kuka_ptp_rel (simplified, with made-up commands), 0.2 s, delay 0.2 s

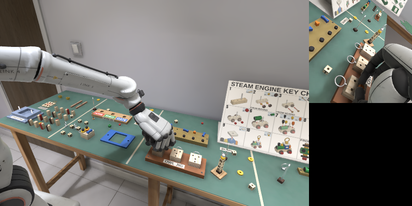R joints 33 -2 121 -62 63 74, 398 -361 42, -1 -2 -100, -16 -99 2, 0, tips 25 51 153, 26 80 156, 9 64 89, -15 61 79, -31 60 72. Torso joints 364. Camera -124 -455 530, 87 19 -45, 23 -97 2

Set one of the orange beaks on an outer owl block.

GRIP(3.7)
SET_thumb({thumb_x -0.1, thumb_y -2.6, thumb_z 0.3})
SET_index({index_x -0.3, index_y 1.3, index_z 0.0})
